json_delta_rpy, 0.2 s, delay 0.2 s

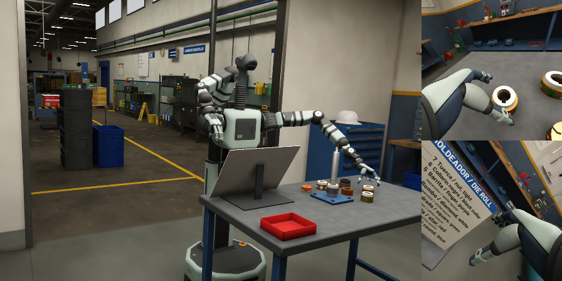R 385 -350 296, 0 0 -100, 100 0 0, 81, tips 13 -10 103, 18 89 104, 3 90 105, -11 90 102. L 602 497 58, 43 -42 -80, -71 -71 -1, 81, tips 13 11 103, 20 -89 104, 5 -89 105, -8 -34 55. Base. Camera 1774 -1180 546, -85 50 -16, 49 87 5

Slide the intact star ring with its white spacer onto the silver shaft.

{}
